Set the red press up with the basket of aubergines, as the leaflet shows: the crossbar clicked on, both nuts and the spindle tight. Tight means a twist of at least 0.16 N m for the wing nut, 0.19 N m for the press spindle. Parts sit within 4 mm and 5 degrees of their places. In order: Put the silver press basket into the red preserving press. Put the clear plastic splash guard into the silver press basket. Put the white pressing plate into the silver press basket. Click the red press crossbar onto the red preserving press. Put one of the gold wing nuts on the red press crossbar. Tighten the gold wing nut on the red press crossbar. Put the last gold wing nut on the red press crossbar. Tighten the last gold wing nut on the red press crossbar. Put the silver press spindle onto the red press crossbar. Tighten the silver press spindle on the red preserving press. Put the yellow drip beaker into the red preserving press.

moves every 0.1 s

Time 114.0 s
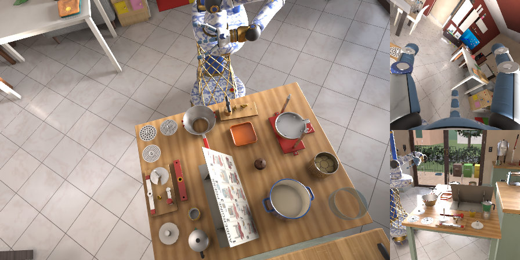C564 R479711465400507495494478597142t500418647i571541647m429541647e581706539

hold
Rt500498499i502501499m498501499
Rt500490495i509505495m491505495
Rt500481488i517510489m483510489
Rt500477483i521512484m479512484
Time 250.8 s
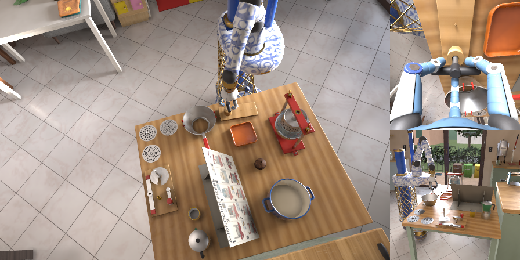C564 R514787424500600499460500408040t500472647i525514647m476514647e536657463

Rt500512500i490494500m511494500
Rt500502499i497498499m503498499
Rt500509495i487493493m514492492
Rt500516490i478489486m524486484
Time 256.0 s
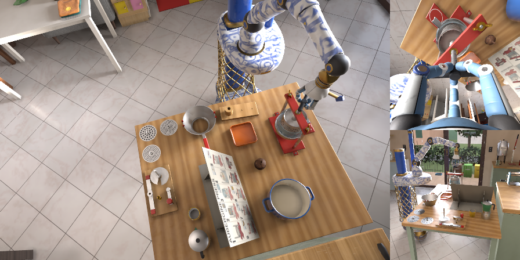C564 R594734387490600501411492455015t500488642i510504642m479510646e572660462

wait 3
Ri480498488m529483481
hold
Rt500508496i487496493m520488489
Rt500502499i496500499m505497498
R498498501t500499500i501500500m499500500
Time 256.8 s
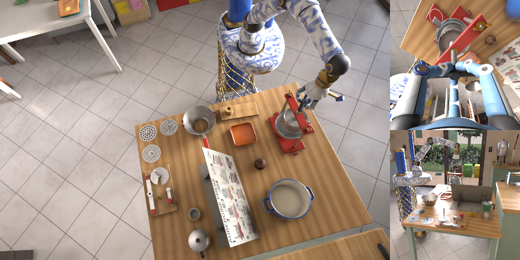C564 R594733387490600501411492455017t500487643i511504642m478510647e572660462

Rt500499500i501501500m499500500
R498499501t500499500i501502500m499501500
R496499499500500499500t500498500i501502500m499501500
R493498497500500497500t500491501i509507502m495504500
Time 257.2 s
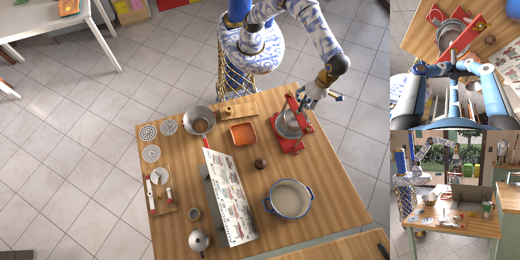C564 R594733387491600501411492455021t500484643i513504643m476511647e572660462

R491498496500500496500t500481502i518514503m491507500
R490499496500500497500t500473502i525519502m488509500
R492499496500500497500t500468500i528521500m486510500
R493499496499500497500t500478501i527519498m485510500
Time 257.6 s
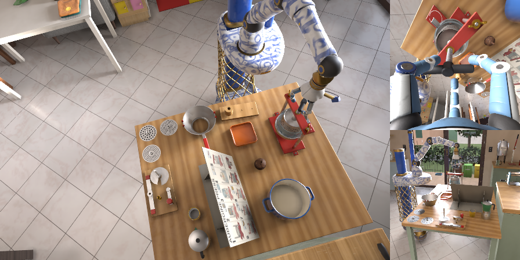C564 R590733385496600501411497455070t500455646i538522646m464520647e569659461

R493499495499500496500t500486501i516509500m484510500
R494499496t500495501i505502501m490506500
R496499498500500498500i499498501m495503499
Ri497498501
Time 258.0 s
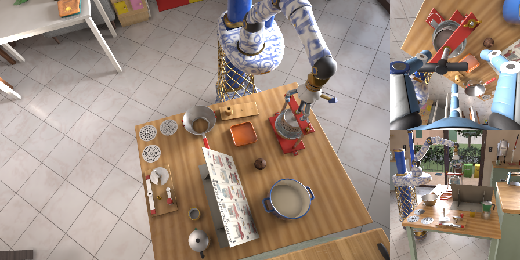C564 R588732384499600500411500455101t500442647i552531646m451528647e567659461

R500499500
hold
R498500495
R490500479
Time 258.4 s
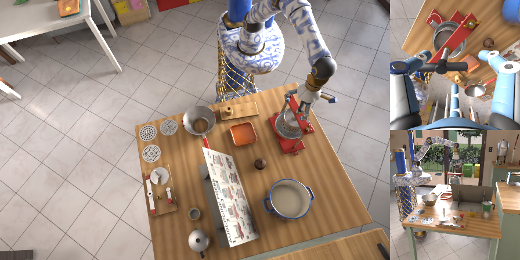C564 R588732384500600500411500455100t500442647i550529646m450529646e567659460

R479500470
R465501481
R460500505
R473498530
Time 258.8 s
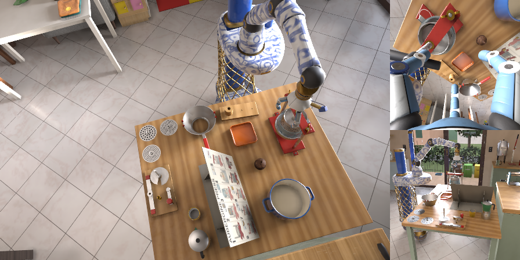C564 R576732376500600500411500455101t500440647i550529646m450529646e563662456

R494499542t500502500
R523500535
R540501515
R539501485
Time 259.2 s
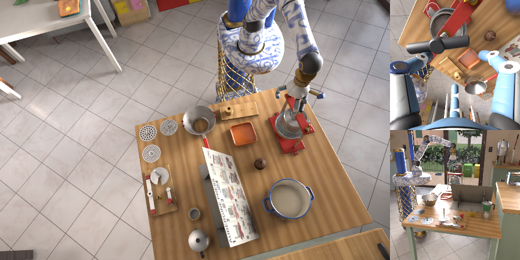C564 R579732389500600499411500455098t500445647i550529646m450529646e563655466

R523501465t500497500
R496502459
R472502470t500499500
R458501495
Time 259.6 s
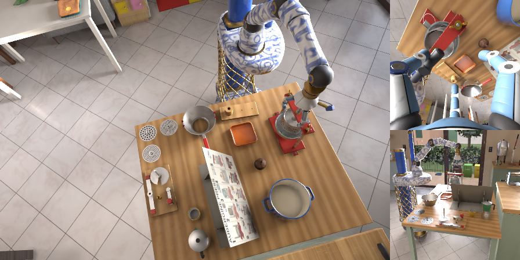C564 R584733376500600501411500455101t500439646i550529646m450529646e566664454

R462500520
R485499539t500504500
R511500541t500503500
R535500523
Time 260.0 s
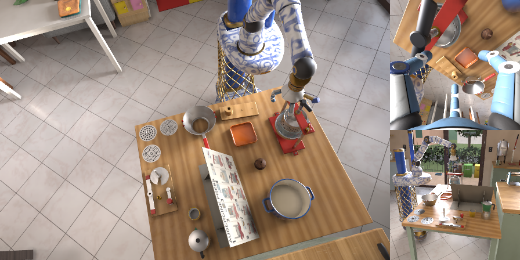C564 R575733387500600499410500455098t500444647i550529646m450529646e561655466

R542501498
R531502472t500496500
R509502458t500496500
R480502464
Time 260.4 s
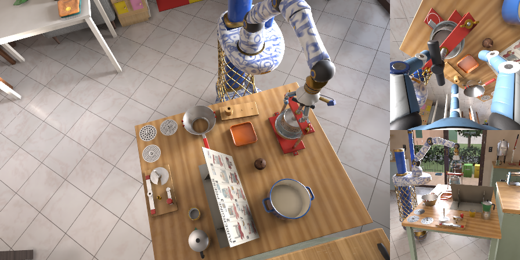C564 R587734379500600500411500455100t500441647i550529646m450529646e567662457

R461501483
R459500512
R473500533t500503500
R502499542t500504500
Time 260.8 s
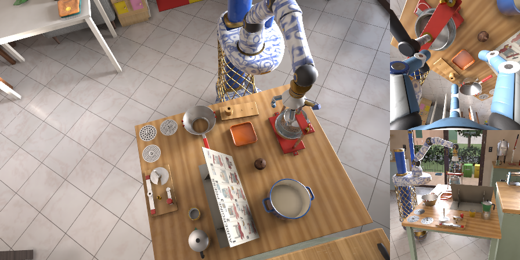C564 R572735381500600500410500456100t500442647i550529646m450529646e561658460

R527499533
R541501507
R538502481t500497500
R517502462
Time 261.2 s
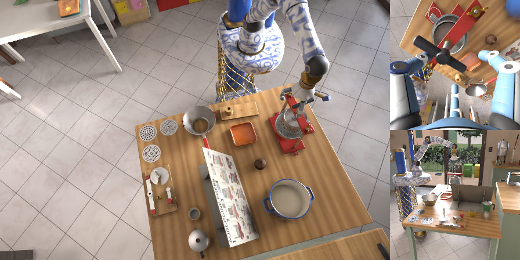C564 R586735386500600500411500455098t500444646i550529646m450529646e566658463

R492501459t500497500
R467501475
R457501499
R467500527
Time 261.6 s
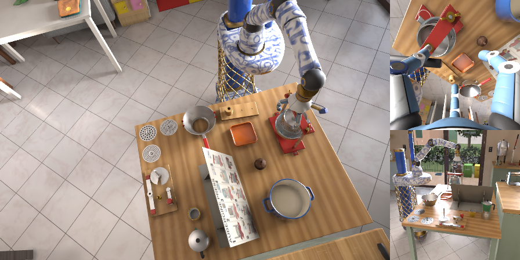C564 R576735375500600500411500455102t500439646i550529646m450529646e564663455

R488499541t500503501
R518499538t500502500
R538501520e508494511
R541502491t500498500
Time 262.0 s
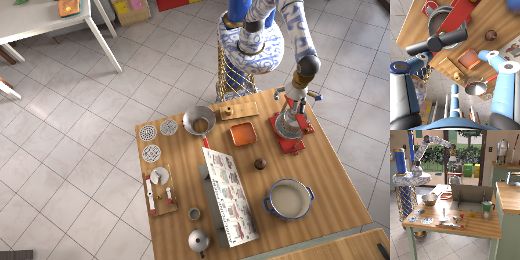C564 R580735389500600500411500455098t500445647i550529646m450529646e563655466

R527501468t500497500
R501502459t500497500
R476502466
R459501490
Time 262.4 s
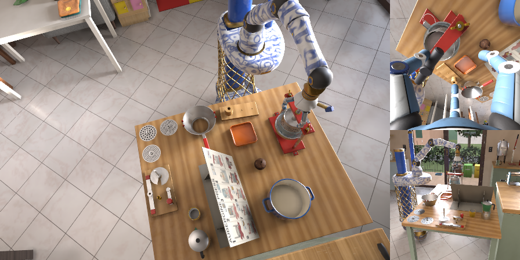C564 R585736377500600501411500455101t500440647i550529646m450529646e565664454

R460500515
R480499537t500504500
R506499542
R532500528
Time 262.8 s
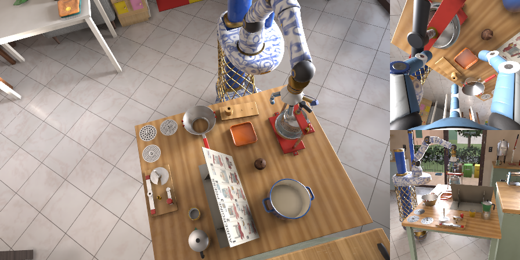C564 R574736386500600499410500455098t500444647i550529646m450529646e561655464

R541501504
R532502477
R517502464t500497500
R506501475t500497500
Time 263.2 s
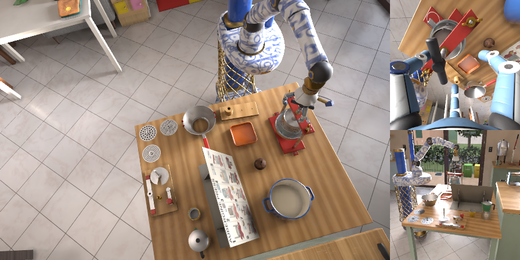C564 R587737381500600500411500455100t500442646i550529646m450529646e567661458

R501500492
hold
hold
Rt500501500
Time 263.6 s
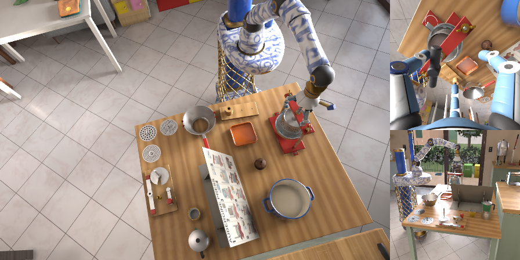C564 R587737379500600500411500455101t500441646i550529646m450529646e567663456

hold
R497500496
R494500491t500502500
R491500489
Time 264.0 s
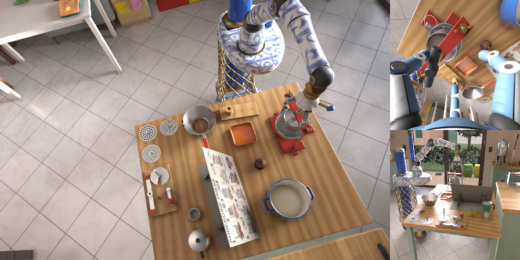C564 R587737378500600500411500455101t500440646i550529646m450529646e567664455

R490500491
R488500493
R487500495t500503500
R486500497
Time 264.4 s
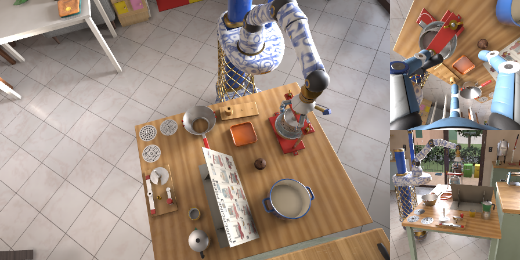C564 R582737374500600500411500455101t500440646i550529646m450529646e565665453

R486500500
R488499501t500506501
Rt500509501
Rt500511501
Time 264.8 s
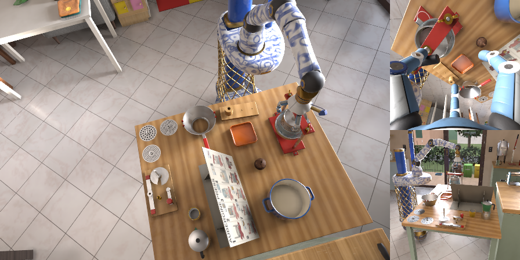C564 R579737374500600500410500456104t500435646i550529646m450529646e564665453

R496500502t500513501
Rt500514501
R504500502t500515500
R514499502501498501500t500516500
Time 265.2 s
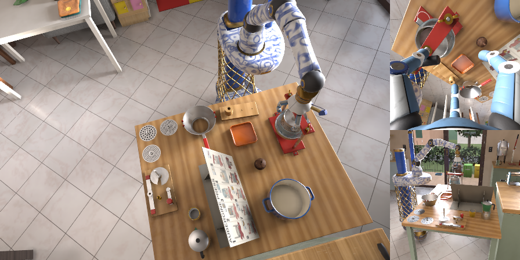C564 R580737374500600500410500456102t500439647i550529646m450529646e564665453

R514494502t500514500
R508486501500498500500t500504500i499499500m502499500
R502481501498498499500t500493500i496497500m505497500
R501480500496498499500t500490500
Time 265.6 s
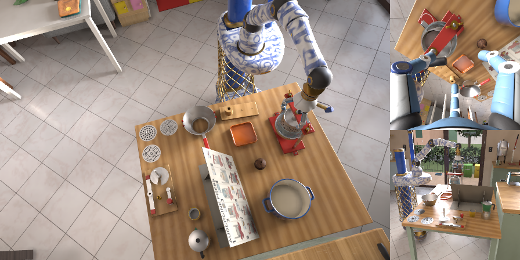C564 R583733374500600500411500454093t500451647i550529646m451528646e566664454

R501483500493497498500i495497500m505497500
R501485499489496498500t500496500i495497500m505497500
R500486499486495497500i495497500
R502487497485495497500t500508500i494497500m506497500
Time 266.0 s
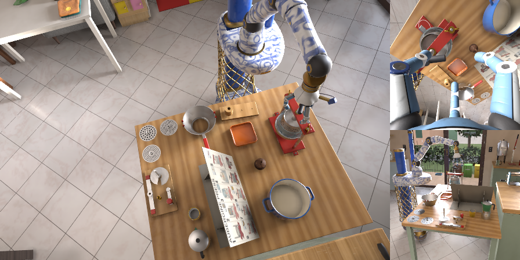C564 R584725374503599485414495450089t500442647i543525646m457524646e563658462

R502488495484495497500t500503500i499500500m501500500
R503490494483494497500t500506500i500500501
R503491493484494498500t500505500i501500500
R504492492485495498500
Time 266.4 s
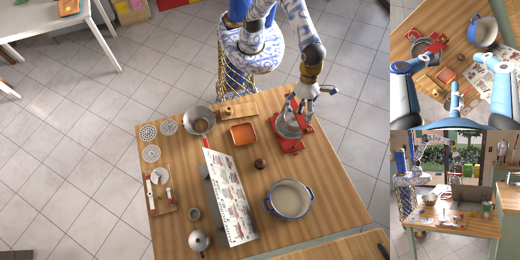C564 R585721371509593465417487446083t500447647i541524647m459524646e561651472

R504495492488496499500t500504500i494496499m506497500
R503496494491498499500t500501500i501500500m499500500
R502497495494498499500t500501500i501501500m499500500
R502498497496499500500
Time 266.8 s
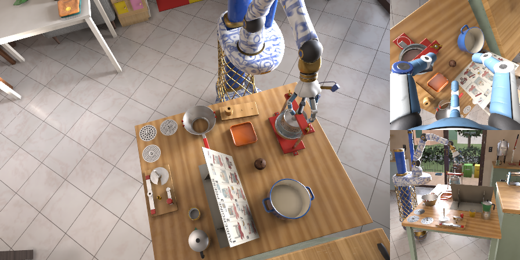C564 R586719367512586450420479444078t500452647i540523647m460523646e560649476

R501499498497500500500
hold
hold
hold
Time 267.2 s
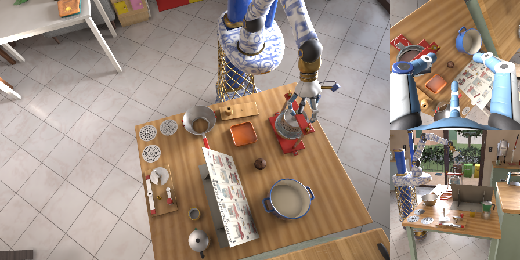C564 R587718367512584448420478445079t500452647i541524646m459524646e560649476

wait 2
B500498500
B500494500
B499490500
B499486500
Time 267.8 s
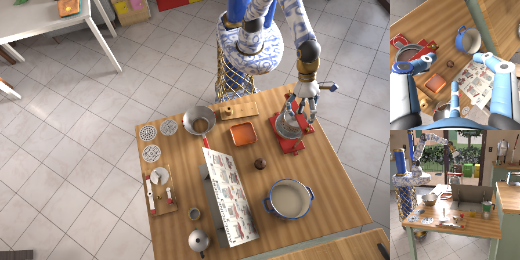C564 R584718366512584448420478445079t500452647i541524646m459523646e557649476

B499483500
B499479500
B499476500
B499472500
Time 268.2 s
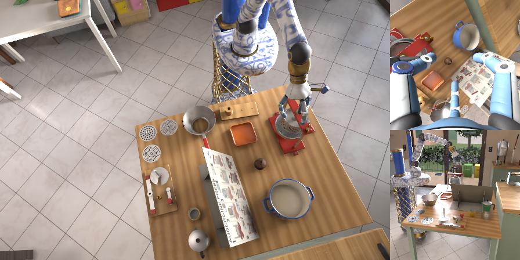C564 R576718365512584448420478445079t500452647i541524646m459523646e549649474

B499469500
B498466500
B498463499
B498460499
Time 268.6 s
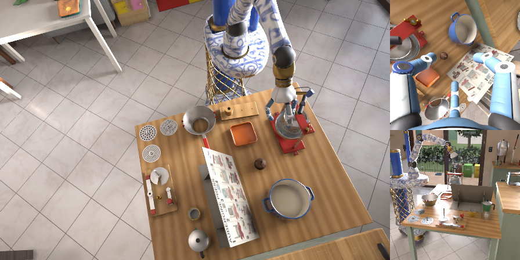C564 R562718362512584448420478445079t500452647i541524646m459523646e535649471

B498457500
B497454500
B497451500
B497450500
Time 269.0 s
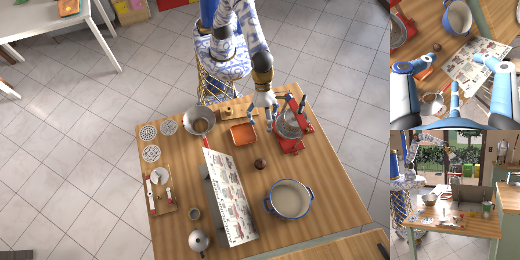C564 R543718358512584448420478445079t500452647i541524646m459524646e516649467

B498447500
B498446499
B497443499
B497441500
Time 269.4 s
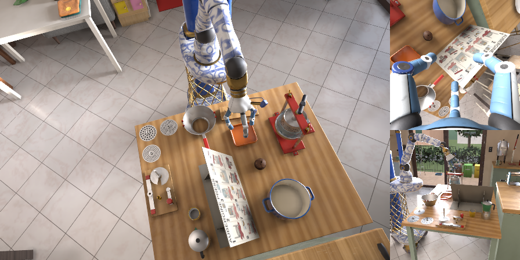C564 R520718353512585448419478445079t500452647i541524646m459524646e493649462

B497440500
B497440500
B496438499
B497438499
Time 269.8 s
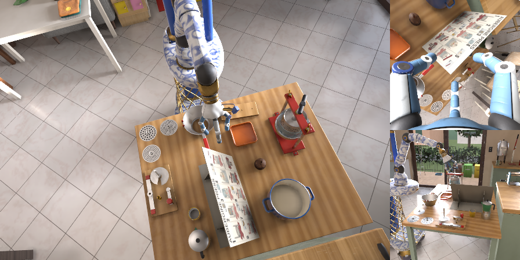C564 R497718348512585448419478445079t500452647i541524646m459524646e467649457

B497437500
B497436500
B496436500
B497437499
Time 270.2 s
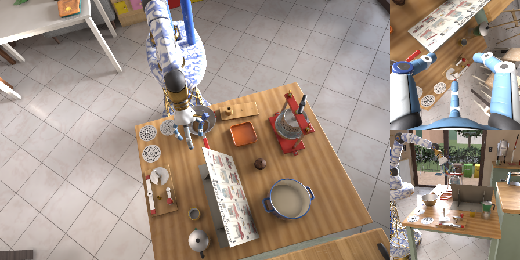C564 R467718342512584448419478445079t500452647i541524646m459524646e441649452

B497436500
B497437499
B497438500
B497440500
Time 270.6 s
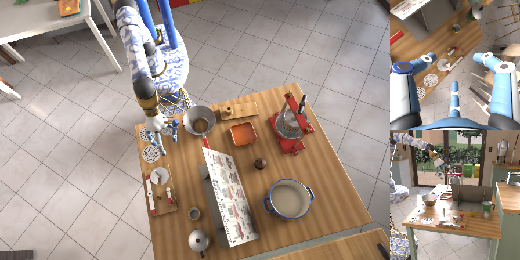C564 R440718337512584448419478445079t500452647i541524646m459524646e414649447

B497440500
B497442499
B497444499
B497445500
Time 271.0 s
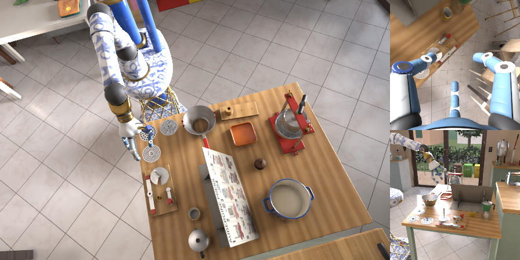C564 R419718333512584448419478445079t500452647i541524646m459524646e390649442

B497448500
B497449500
B498453499
B498454500
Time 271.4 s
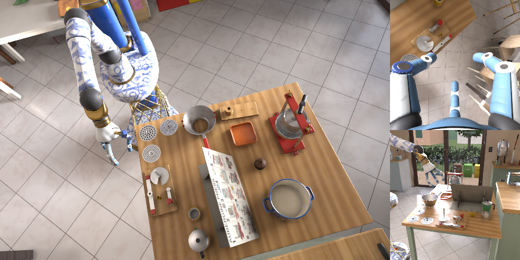C564 R394718328512584448419478445079t500452647i541524646m459524646e368649437

B498458500
B498459500
B498463499
B498467500
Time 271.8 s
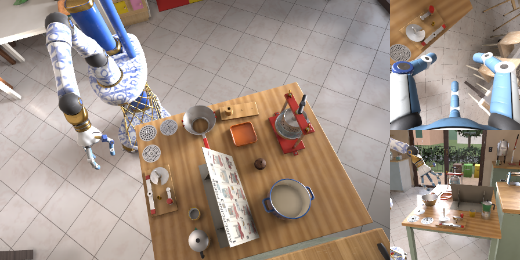C564 R377718324512584448419478446079t500452647i541524646m459524646e351649434

B498470500
B499473500
B499476500
B499480500
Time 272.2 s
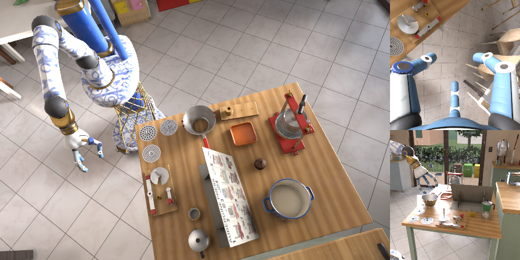C564 R365718322512584448419478446079t500452647i541524646m459524646e340649432

B499483500
B499487500
B499491500
B500495500
